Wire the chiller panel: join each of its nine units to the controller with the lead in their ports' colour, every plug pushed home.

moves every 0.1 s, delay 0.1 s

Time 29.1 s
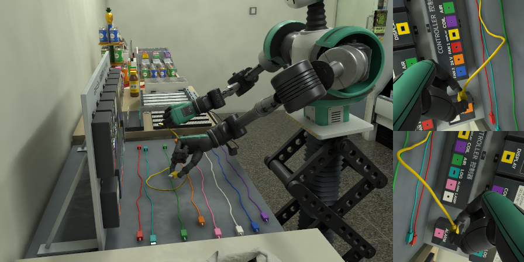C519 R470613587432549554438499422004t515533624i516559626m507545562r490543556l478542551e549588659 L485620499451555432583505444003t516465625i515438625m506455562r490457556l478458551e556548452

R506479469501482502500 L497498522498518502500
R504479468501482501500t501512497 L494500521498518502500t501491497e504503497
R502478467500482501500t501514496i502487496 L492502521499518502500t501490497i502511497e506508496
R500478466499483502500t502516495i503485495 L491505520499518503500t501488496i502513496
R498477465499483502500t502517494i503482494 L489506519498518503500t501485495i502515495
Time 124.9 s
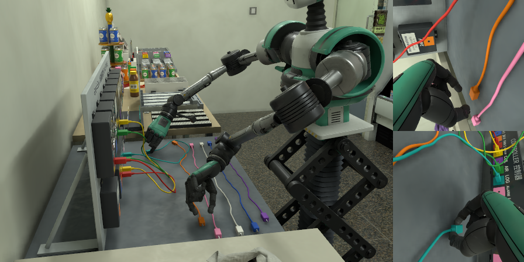C519 R454643604451587506488500401002t515535622i516560623m507543571r490540563l479539557e541566667 L503638474512562422599500515014t515474624i515433625m506456574r490460566l478461559e557559453

R504497502500491514500t500495502i499506502m500500497r500500497 L501499500
R505498502500490515500t500493502i499507502m500500497r500501498l500501498
R504499502500490515500t500488502i499510502m500500502r500500503l500500503
R503499502500491514500
R503499502501492513500
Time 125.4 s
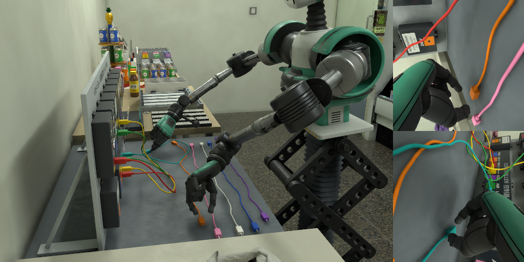C519 R455641604430572496505499400011t515529624i515567625m507543569r491540562l479539556e548569671 L503637474512562422599500515014t515474624i515433625m506456574r490460566l478461559e557559453

R502498501501494511500i500501500m499500502r500500502l500500502
R502499501500496507500m499500502r500500502l500500502
R501500501500498503500m500500502
R500500500m500500502
hold
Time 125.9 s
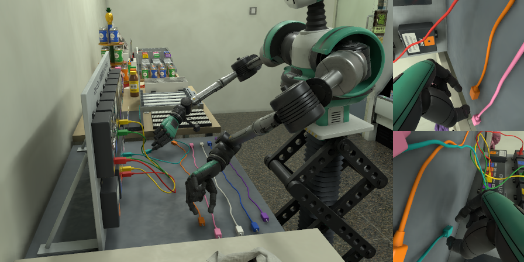C519 R456641605422562490513501401016t515525624i515569625m506543573r491540565l479539559e553574672 L503637474512562422599500515014t515474624i515433625m506456574r490460566l478461559e557559453

hold
hold
R499499501500495499500
R497498501501491497500
R495498501502488496500
R494498502502486496500
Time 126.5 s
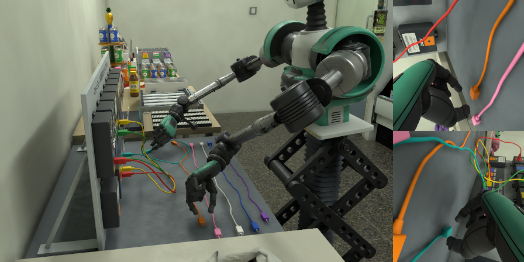C519 R455640605425564484522501402016t515525624i515569625m506543574r491540566l479539559e552575671 L503637474512562422599500515014t515474624i515433625m506456574r490460566l478461559e557559453

R494499502502484495500
R494498502502484495500
R493498501503485495500
R494499501503485494500
R494498501502485495500
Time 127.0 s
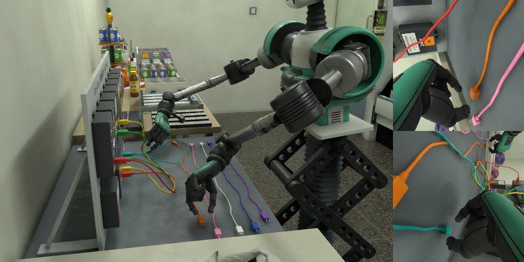C519 R452640605438572468548502412016t515525624i515569625m506543574r491540566l479539559e544576664 L503637474512562422599500515014t515474624i515433625m506456574r490460566l478461559e557559453

R494498502502486495500
R495499501502489496500
R497499500502492497500
hold
hold
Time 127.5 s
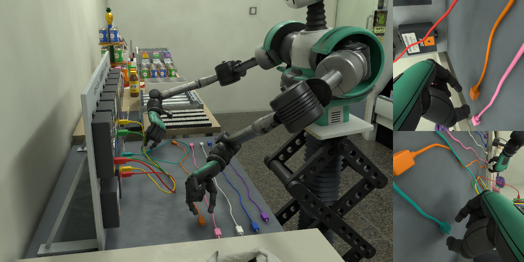C519 R450640605451577458565500424016t515525624i515569625m506543574r491540566l479539559e533576653 L503637474512562422599500515014t515474624i515433625m506456574r490460566l478461559e557559453

R500500501500500500500
hold
hold
hold
hold
R501506500
